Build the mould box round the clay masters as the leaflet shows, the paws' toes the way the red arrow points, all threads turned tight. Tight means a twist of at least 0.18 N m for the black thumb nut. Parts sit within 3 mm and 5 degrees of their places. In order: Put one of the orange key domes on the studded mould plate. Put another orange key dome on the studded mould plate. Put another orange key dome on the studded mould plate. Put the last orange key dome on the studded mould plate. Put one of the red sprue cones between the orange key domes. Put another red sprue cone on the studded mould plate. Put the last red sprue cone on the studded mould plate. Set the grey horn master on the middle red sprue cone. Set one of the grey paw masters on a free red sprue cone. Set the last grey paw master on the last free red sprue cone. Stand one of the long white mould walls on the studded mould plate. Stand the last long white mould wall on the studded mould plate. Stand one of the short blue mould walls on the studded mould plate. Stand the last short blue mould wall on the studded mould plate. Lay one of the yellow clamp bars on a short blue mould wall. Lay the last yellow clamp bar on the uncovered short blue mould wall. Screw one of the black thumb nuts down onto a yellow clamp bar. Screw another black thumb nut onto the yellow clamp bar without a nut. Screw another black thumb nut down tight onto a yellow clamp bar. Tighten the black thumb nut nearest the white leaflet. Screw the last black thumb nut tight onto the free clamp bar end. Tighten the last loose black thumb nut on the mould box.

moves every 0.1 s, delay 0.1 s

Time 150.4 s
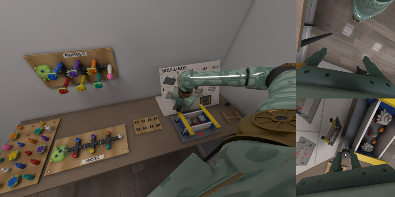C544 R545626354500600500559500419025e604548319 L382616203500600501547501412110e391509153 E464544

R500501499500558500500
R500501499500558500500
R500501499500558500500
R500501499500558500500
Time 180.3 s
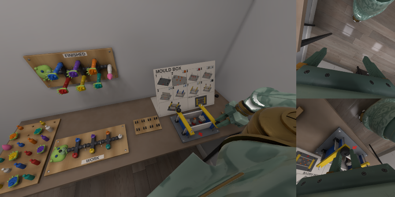C544 R589625330463592509475499403025e626536266 L382616204500600501547501412110e390509153 E464544

hold
hold
R500500500
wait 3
R500500500500500500512
hold
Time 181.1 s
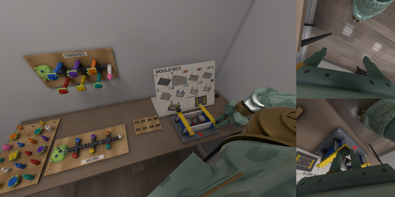C544 R589625330463592509475499403025e626536266 L382616204500600501547501412110e390509153 E464544

hold
hold
R501500500500491498500
R501501499500469493500
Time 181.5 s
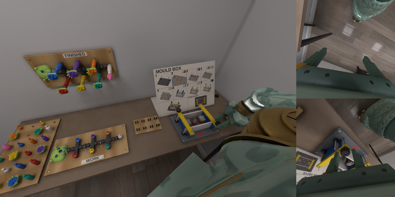C544 R589625330463593508477499403037e626536266 L382616204500600501547501412110e390509153 E464544

R502501499501451489500e498502527
R502501499502445488500
R503500499505444488500e497503520
R503499499507444490500
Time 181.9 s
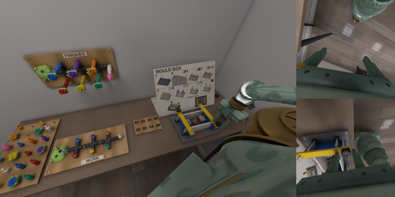C544 R590626329479597490546500411037e625536276 L382616203500600501547501412110e390509153 E464544

R502499499509445492500e500504502
R501500500511444494500
R500500500511444497500e502506488
R500500499507445499500e502509487
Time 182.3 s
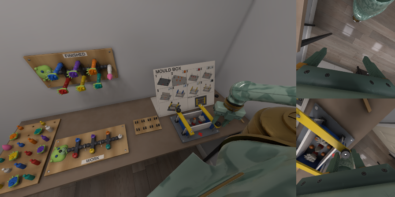C544 R591626330498600495597501477037e625538278 L382616204500600501547501412110e390510153 E464544

R500499500504444500500
R500500500501444500500e501505495
R500500500500462500463
R500500500500506500500
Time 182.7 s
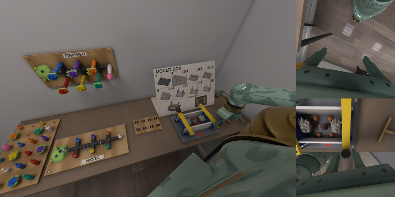C544 R591625329500600500584500554037e626541274 L382616203500600501547501412110e390509153 E464544

R500500500500543500500e500496502
R500500499500558500500
R500500499500560501500e499496502
R500500499499559501500
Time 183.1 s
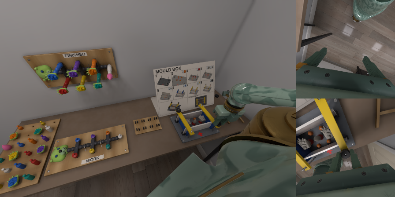C544 R591626330500600500600500497027e625539274 L382616204500600501547501412110e390509153 E464544

R500500499499559500500e500496502
R500500500500559500500
R500500500500559500500e500496502
R500500499499559500500
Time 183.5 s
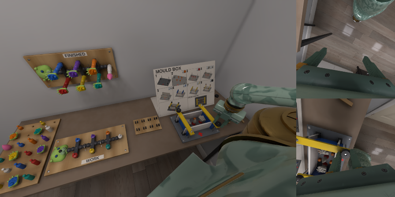C544 R591626330500600500552500414027e625537276 L382616204500600501547501412110e390510153 E464544

R500500499500559500500e499496502
R500500499500559500500
R500500499499559501500e499496503
R500500499499559501500e500498501
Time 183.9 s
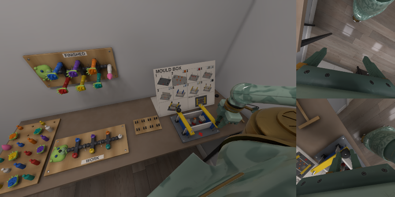C544 R591626330500600500466500406027e625534277 L382616203500600501547501412110e391509153 E464544

R500500499499559500500
R500500499499559500500e499495504
R500500499499559501500e499498502
R500500499500559501500
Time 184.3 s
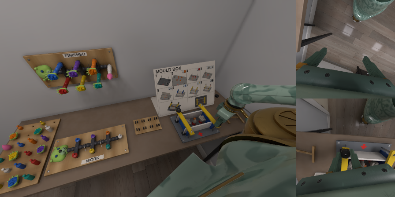C544 R591626330500600500406500467027e625533278 L382616203500600501547501412110e390509153 E464544

R499500499500559501500e499496502
R499500499499560501500
R499500499499560501500e499499503
R499500499499559501500
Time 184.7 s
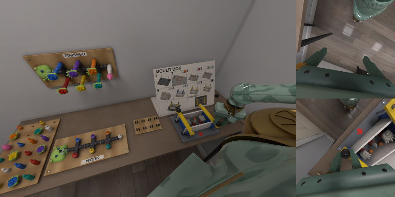C544 R591626330500600500415500553027e624531279 L382616203500600501547501412110e390509153 E464544

R499500499500559501500e499497502
R499500499500559500500
R499500499500559501500e499497502
R499500499500559501500
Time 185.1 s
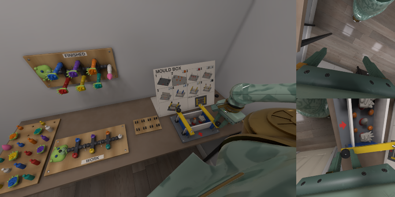C544 R591626330500600500476500597027e624530280 L382616203500600501547501412110e390509153 E464544

R499500499499550500500e499499503
R499500499500527500500
R499500499500508501500
hold
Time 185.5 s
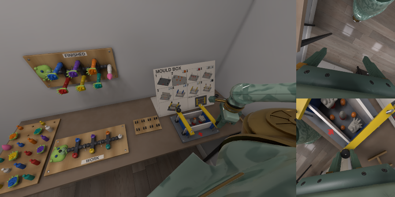C544 R591626330500600500533500594027e623529281 L382616203500600501547501412110e390509153 E464544

hold
R499500499500475500510
R499500499500450500500e501504498
R499500499500440500500
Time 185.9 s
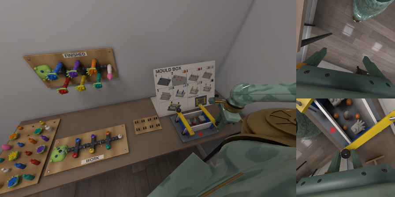C544 R591626329500600500498500600037e624529280 L382616203500600501547501412110e391509153 E464544

R500500500500440500500e501504498
R500500500500440500500
R500499500500440500500e501505497
R500499500500440500500
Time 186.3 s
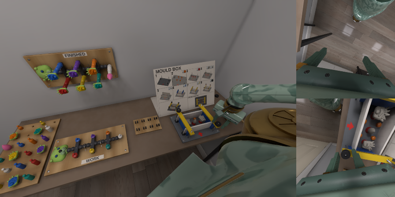C544 R591626329500600500420500560037e624531279 L382616203500600501547501412110e390509153 E464544

R500500500500441500500e501505498
R500500500500441499500
R501500500500440499500e501504498
R500500500500440500500
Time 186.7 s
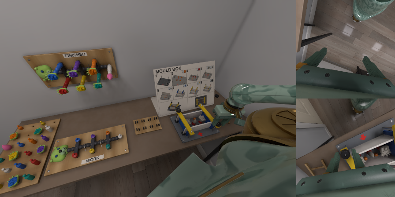C544 R591626329501600500401501486037e624532279 L382616204500600501547501412110e390509153 E464544

R500499500500441500500e501505496
R500499500500441500500
R500500500500440500500e502505495
R501500500501440500500
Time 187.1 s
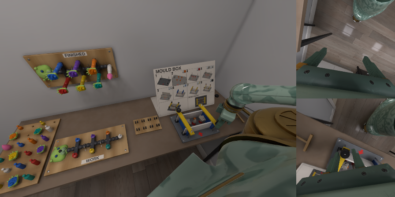C544 R591626329500600500459500409037e625534277 L382616203500600501547501412110e391509153 E464544

R501500500501441500500e501505496
R500500500500441500500
R500499500500440500500e501504497
R500499500500440499500e501506497
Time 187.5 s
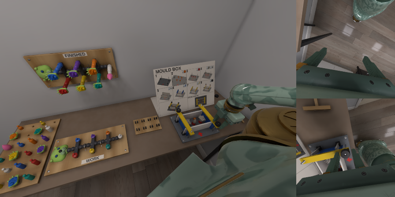C544 R591626329499600500546500411037e625536276 L382616204500600501547501412110e390510153 E464544

R500500500500441500500
R500500500500441500500e500505499
R500500500501440500500
R500499500501440500500e501506495
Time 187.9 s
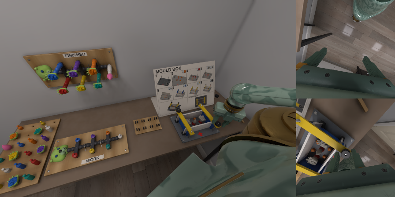C544 R591626330500600500595500469037e625538276 L382616203500600501547501412110e390509153 E464544

R501499499500449500463
R500500499500490500500e500500500
R500500500500535500500e500497501
R499500500499556500500e500497502
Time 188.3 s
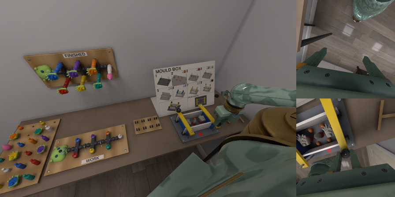C544 R591626329500600500600500508025e625539275 L382616204500600501547501412110e390510153 E464544

R500500500499560500500
R500501500500559500500e499494504
R500501500500559500500e500497501
R500501500499560500500
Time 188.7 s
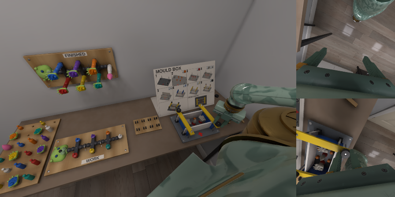C544 R591626330500600500561500420025e625537276 L382616204500600501547501412110e391509153 E464544

R500501500499560500500e499497504
R500501499500559500500
R500501499499559500500e499498503
R500501499499559500500
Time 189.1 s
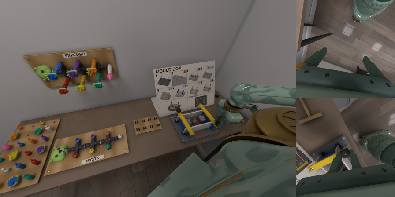C544 R591626330500600500476500403025e625535277 L382616203500600501547501412110e391509153 E464544

R500501499499560500500e500497502
R500501499499560501500
R500501499500560501500e499496502
R500501498499559501500
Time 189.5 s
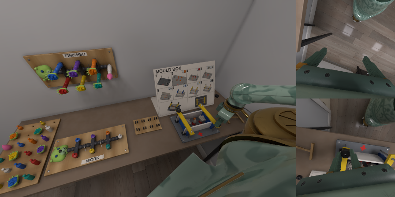C544 R591626330500600501409500459025e625533278 L382616203500600501547501412110e390509153 E464544

R500501498499559501500e499497502
R499501498499560501500
R499501498499560501500e499498503
R499501498499559501500
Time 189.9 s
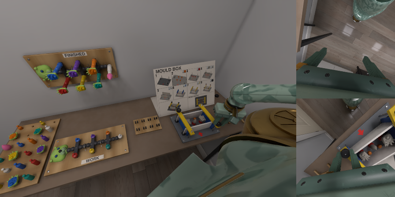C544 R591626330500600500411500545025e624531279 L382615203500600501547501412110e391509153 E464544

R499501498499559501500e499498503
R499501498499559501500
R499501498500560501500e499498502
R499501499500560500500
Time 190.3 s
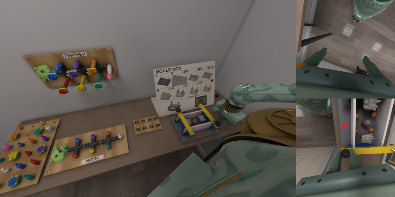C544 R591626330500600500479500598025e624529280 L382616203500600501547501412110e390509153 E464544

R499501499499555500500e500499502
R499501499500534501500
R499501499500513501500
hold
